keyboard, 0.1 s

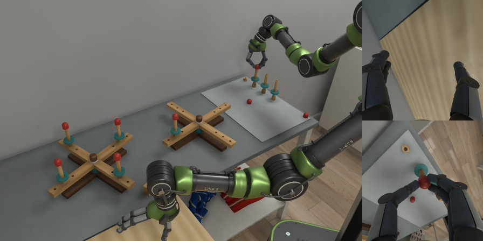R 409 893 1622, 11 99 -2, 99 -11 3, 14, tips 0 -14 142, 12 17 146, -12 17 146. L -108 898 602, -53 85 -6, 84 53 9, 126, tips 0 75 145, 12 -74 147, -12 -74 147. Base. Camera 1033, 0 62 79, 100 -1 0

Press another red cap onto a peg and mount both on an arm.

R> a1 r11 s1 x13
